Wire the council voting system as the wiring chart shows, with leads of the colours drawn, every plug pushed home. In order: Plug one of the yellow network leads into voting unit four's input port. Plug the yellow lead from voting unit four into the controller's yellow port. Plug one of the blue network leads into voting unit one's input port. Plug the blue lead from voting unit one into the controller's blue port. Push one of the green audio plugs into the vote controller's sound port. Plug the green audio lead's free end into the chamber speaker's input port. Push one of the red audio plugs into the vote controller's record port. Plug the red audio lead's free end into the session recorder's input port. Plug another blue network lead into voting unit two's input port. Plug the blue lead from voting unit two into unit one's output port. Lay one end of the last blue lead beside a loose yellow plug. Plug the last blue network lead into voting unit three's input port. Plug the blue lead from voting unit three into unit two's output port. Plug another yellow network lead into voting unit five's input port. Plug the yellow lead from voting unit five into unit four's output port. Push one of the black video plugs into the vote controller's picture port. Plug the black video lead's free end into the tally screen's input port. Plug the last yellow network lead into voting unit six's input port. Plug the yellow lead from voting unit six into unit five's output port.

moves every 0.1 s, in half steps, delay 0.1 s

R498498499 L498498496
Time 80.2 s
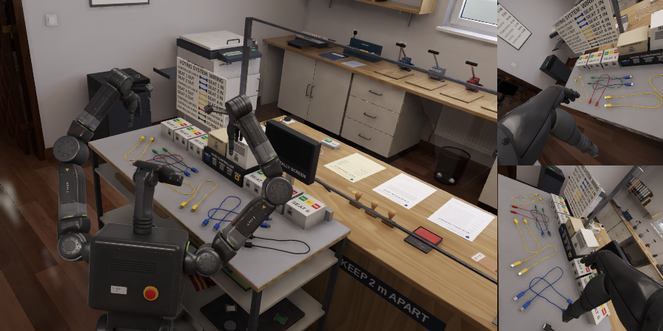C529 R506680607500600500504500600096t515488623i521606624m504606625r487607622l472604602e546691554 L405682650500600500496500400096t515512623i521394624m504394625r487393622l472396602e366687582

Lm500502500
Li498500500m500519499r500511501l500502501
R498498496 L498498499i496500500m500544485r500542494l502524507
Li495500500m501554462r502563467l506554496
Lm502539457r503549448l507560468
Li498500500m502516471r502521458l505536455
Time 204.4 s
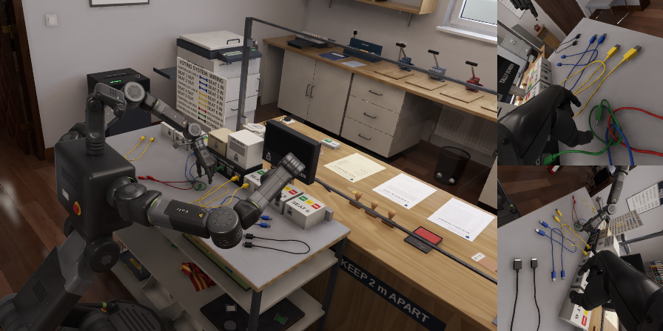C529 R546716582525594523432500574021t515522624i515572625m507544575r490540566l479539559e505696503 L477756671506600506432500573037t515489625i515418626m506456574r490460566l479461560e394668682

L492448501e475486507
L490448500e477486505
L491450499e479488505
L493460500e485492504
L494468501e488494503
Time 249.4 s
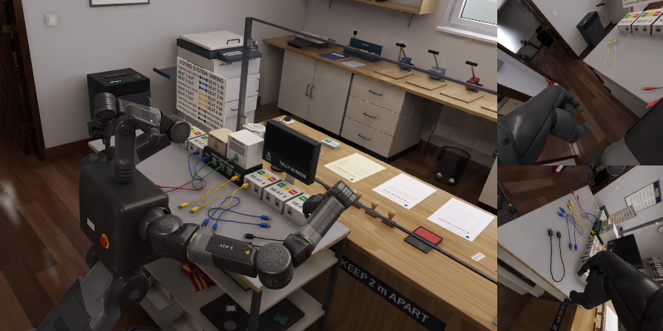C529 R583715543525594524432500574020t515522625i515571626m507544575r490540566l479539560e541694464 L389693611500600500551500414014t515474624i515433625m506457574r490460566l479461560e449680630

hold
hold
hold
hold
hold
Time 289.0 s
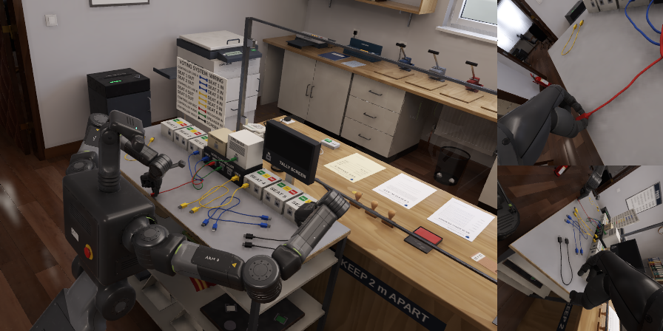C529 R573715532525594523432500574020t515522625i515571626m507544575r490540566l479539560e532695453 L426762643500600500555500417000t515464624i517442626m506455563r490458557l478459552e370693647

L502448501
L503442502e495472497
L503446502e497464493
L503456502e500458493
L500474503
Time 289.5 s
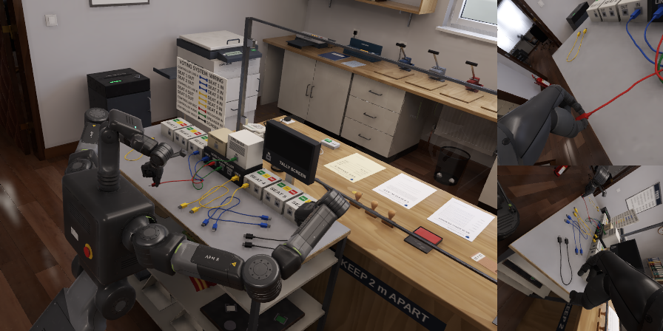C529 R573716532525594523432500574020t515522625i515571626m507544575r490540566l479539560e532695453 L427750644500600500555500417000t515464624i517442626m506455563r490457556l478458551e369686646

L500480503
hold
hold
hold
Lt503483494
L498498499 B503501500
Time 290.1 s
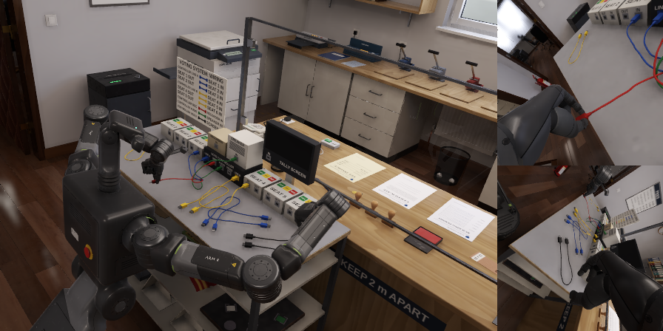C529 R573715532525594523432500574020t515522625i515571626m507544575r490540566l479539560e532695453 L427748644500600500555500417000t515464624i517442626m506455563r490457556l478458551e369684646

B514505500
B528509500
B537512500
B535511500
L500500503500500500500 B525508500
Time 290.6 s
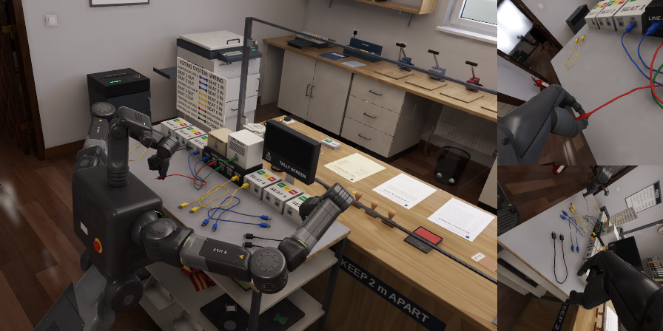C529 R581716545525594523432500573020t515522625i515571626m507544575r490540566l479539560e539695466 L435748657500600499555500417000t516464624i517443626m506455563r490457556l478458551e376684658

hold
L490490486
L492492487
hold
hold
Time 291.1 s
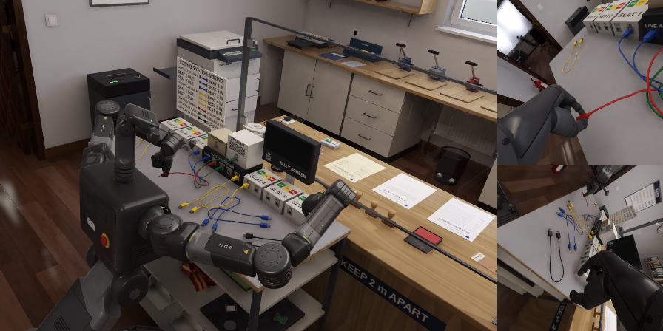C529 R581715545526594524432500574020t515522625i515571626m507544575r490540566l479539560e540695467 L435747657500600500555500416000t516464624i517443626m506455563r490457556l478458551e377684660

hold
hold
hold
hold
L499500502500508500500
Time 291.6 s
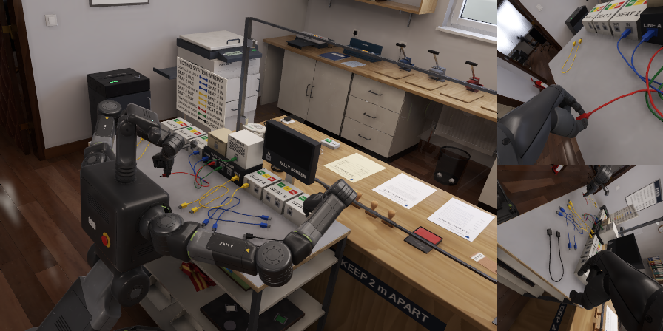C529 R581715546525594523432500574020t515522625i515571626m507544575r490540566l479539560e540695467 L436748658500600500555500417000t516464624i517443626m506455563r490457556l478458551e377684660

L501502508500516500500
L501504513500526500500
L500504514500532500500
L500504514500536500500
L500504514501538498500
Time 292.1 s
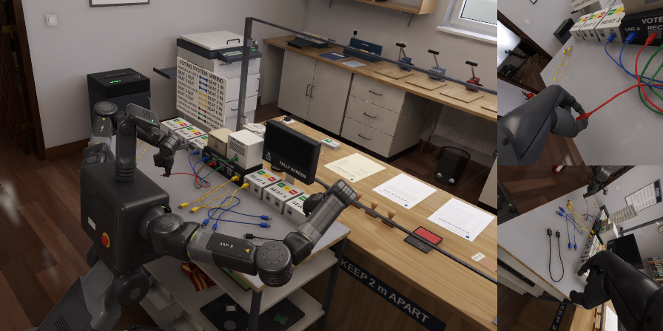C529 R582715546525594523432500574020t515522625i515571626m507544575r490540566l479539560e540695467 L436749661499600500535500406000t516464624i517443626m506455563r490457556l478458551e371686660

L500504514501540498500t504483493
L500504514500540500500
L500502514500540500500
L500504514500540500500
L501504513501540498500e457512484
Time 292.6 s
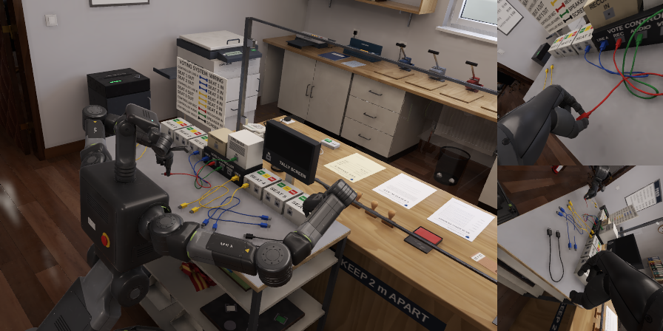C529 R581715546525594523432500574020t515522625i515571626m507544575r490540566l479539560e540695467 L437750665499600500500500400000t517464624i517442626m506455563r490457556l478458551e360690657

L501504513501540498500
L501502513501540498500t501483494
L501502513500538500500
L501502513500538500500
L501502513500540500500
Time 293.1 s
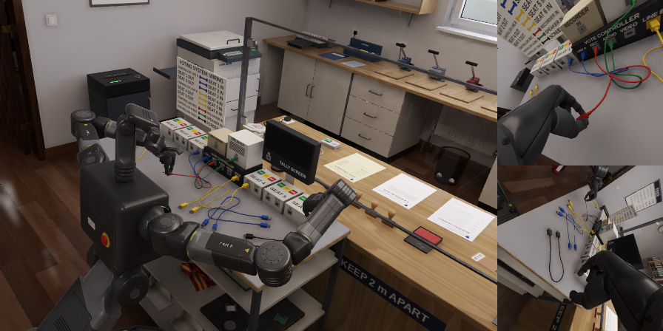C529 R581715546525594523432500574020t515522625i515571626m507544575r490540566l479539560e540695467 L438751669499600500463500407000t517464624i517443626m506455563r490457556l478458551e350694653

L501504513501540498500
L501504513501540498500
L501504513500540500500
L502502511500540500500
L502502511500540500500
